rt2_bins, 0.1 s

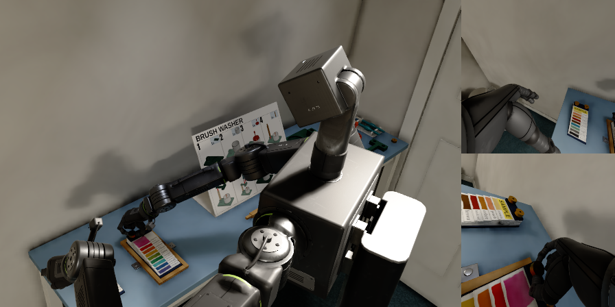R 617 -54 43, 0 0 -100, 96 26 1, 8, tips 11 24 91, 18 54 93, 5 37 59, -8 35 52, -18 34 47. L 461 303 331, 17 -56 -81, -84 -51 18, 81, tips 12 11 103, 20 -89 104, 5 -90 106, -8 -34 55, -18 -33 50. Base. Camera -125 761 1157, 37 -72 -58, -86 -51 8

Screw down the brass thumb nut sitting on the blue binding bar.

0 128 128 128 128 128 128 255 128 125 129 127 131 129 128 128 128 128 128 128 128 128 128 128 128 128 128 128 128 0 128 128 128 128 128 128 128 128 128 128 128 128 128 128 128 128 128 128
